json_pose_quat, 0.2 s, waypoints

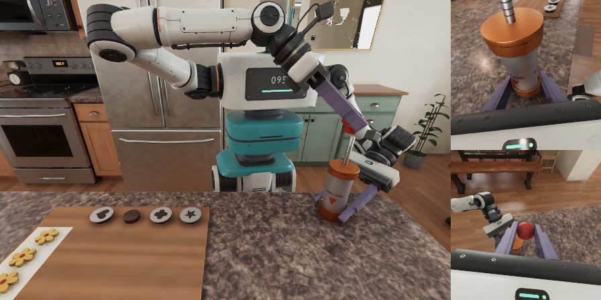R 423 55 273, 37 66 -65, 87 -49 0, 40. L 403 76 21, 23 -76 -60, -96 -29 0, 65. Base. Camera 783 -273 411, -88 15 -45, 17 99 0
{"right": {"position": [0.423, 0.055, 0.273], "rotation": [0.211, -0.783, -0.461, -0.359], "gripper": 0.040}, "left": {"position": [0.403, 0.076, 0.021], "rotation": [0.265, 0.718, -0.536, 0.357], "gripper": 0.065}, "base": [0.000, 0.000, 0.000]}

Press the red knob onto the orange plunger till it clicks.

{"right": {"position": [0.407, 0.077, 0.266], "rotation": [0.228, -0.759, -0.498, -0.353], "gripper": 0.030}, "left": {"position": [0.403, 0.077, 0.021], "rotation": [0.265, 0.718, -0.535, 0.357], "gripper": 0.055}}
